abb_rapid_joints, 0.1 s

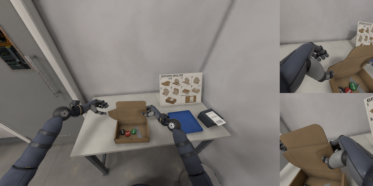R joints 0 11 -6 110 52 -40 22, 540 -85 940, 28 85 -45, 95 -19 24, 1, tips 16 42 122, 22 60 125, 3 56 125, -12 55 121, -28 56 109. L joints 23 38 -18 100 76 -53 25, 570 159 980, -3 -77 -64, -99 10 -8, 45, tips 15 -16 124, 21 -76 125, 4 -76 126, -12 -77 122, -28 -79 109. Torso joints 735. Base. Camera 133 -11 1457, 76 -11 -64, -14 -99 0
T_ROB_R: MoveAbsJ [0.5,10.6,-6.0,109.5,51.9,-40.3,22.5], vmax, fine, tool0;
T_ROB_R: g_MoveTo 1.5;
T_ROB_R: Set_thumb [15.8,41.5,122.4];
T_ROB_R: Set_index [21.5,59.5,124.7];
T_ROB_R: Set_middle [3.3,56.4,124.6];
T_ROB_R: Set_ring [-12.1,55.1,120.8];
T_ROB_R: Set_little [-27.9,55.9,109.2];
T_ROB_L: MoveAbsJ [23.2,38.1,-18.3,99.6,75.7,-53.3,25.5], vmax, fine, tool0;
T_ROB_L: g_MoveTo 45.1;
T_ROB_L: Set_thumb [15.1,-16.3,124.2];
T_ROB_L: Set_index [21.0,-76.4,125.4];
T_ROB_L: Set_middle [4.4,-76.4,125.6];
T_ROB_L: Set_ring [-12.3,-77.3,121.8];
T_ROB_L: Set_little [-27.7,-79.0,109.3];
Set_torso [734.6];
Set_base [0.0,0.0,0.0];

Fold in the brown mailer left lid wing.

T_ROB_R: MoveAbsJ [0.3,9.8,-5.6,108.6,51.7,-40.9,21.6], vmax, fine, tool0;
T_ROB_R: g_MoveTo 0.5;
T_ROB_R: Set_thumb [11.0,59.7,114.3];
T_ROB_R: Set_index [20.1,43.8,118.7];
T_ROB_R: Set_middle [4.4,45.6,118.8];
T_ROB_R: Set_ring [-11.8,52.4,119.9];
T_ROB_R: Set_little [-27.8,55.8,109.3];
T_ROB_L: MoveAbsJ [23.5,37.9,-18.4,99.2,75.6,-53.4,25.4], vmax, fine, tool0;
T_ROB_L: Set_thumb [15.1,-15.6,124.6];
T_ROB_L: Set_index [21.2,-76.3,125.2];
T_ROB_L: Set_middle [4.4,-76.4,125.5];
T_ROB_L: Set_ring [-12.3,-76.6,121.4];
T_ROB_L: Set_little [-27.7,-79.1,109.3];
